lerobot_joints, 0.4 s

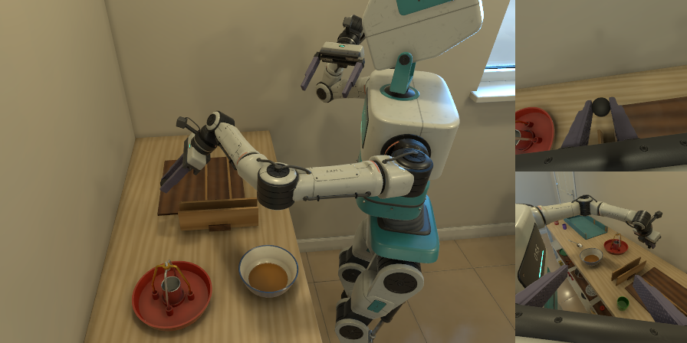R joints 54 37 14 144 -65 102 28, 270 -119 393, 28 82 -50, 92 -38 -10, 128. L joints 92 26 -92 80 -129 77 77, 695 184 187, 64 21 -74, 31 -95 0, 33. Torso joints 389. Base. Camera 242 1018 930, 16 -78 -61, -98 -21 0
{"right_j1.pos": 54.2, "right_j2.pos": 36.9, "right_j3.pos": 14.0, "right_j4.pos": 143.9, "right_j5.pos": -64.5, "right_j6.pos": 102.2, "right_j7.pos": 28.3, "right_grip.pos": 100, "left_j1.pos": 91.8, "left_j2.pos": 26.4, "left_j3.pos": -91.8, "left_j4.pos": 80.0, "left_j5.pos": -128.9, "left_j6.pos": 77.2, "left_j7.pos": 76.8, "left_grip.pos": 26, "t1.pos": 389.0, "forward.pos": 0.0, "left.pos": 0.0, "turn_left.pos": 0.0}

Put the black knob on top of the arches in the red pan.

{"right_j1.pos": 54.5, "right_j2.pos": 37.0, "right_j3.pos": 13.8, "right_j4.pos": 143.8, "right_j5.pos": -64.5, "right_j6.pos": 102.2, "right_j7.pos": 28.5, "right_grip.pos": 100, "left_j1.pos": 95.1, "left_j2.pos": 35.2, "left_j3.pos": -93.0, "left_j4.pos": 86.1, "left_j5.pos": -127.7, "left_j6.pos": 87.8, "left_j7.pos": 87.3, "left_grip.pos": 18, "t1.pos": 388.0, "forward.pos": 0.0, "left.pos": 0.0, "turn_left.pos": 0.0}
